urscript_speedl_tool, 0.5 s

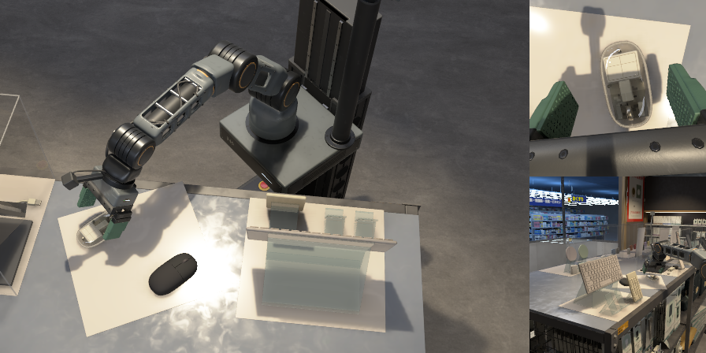R -309 1194 688, -43 81 -41, -64 5 77, 94. Camera 1251, 3 83 56, 100 -3 0

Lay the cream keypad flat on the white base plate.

speedl(in_tool([-0.116, -0.095, -0.161, 0.30, -0.14, 1.44]), a=5)
rq_move(0)
